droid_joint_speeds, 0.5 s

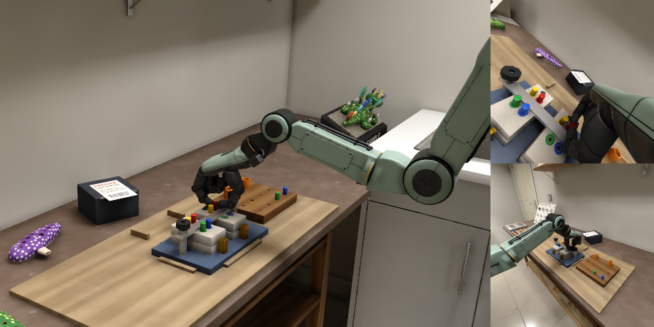R joints -25 14 91 3 -63 -4, 627 284 876, 8 4 -100, 87 48 9, 2, tips 22 40 128, 24 68 131, 8 54 76, -13 51 67. Torso joints 713. Base. Camera -459 1140 1477, 71 -62 -33, -64 -76 5

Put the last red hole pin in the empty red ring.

[0.00, 0.00, 0.00, 0.00, 0.00, 0.00, 0.80, 0.000, -0.031, 0.000, -0.005, 0.033, -0.002, 0.000, 0.000, 0.014, 0.000, -0.004, 0.012, 0.000, 0.000, 0.000, 0.000]
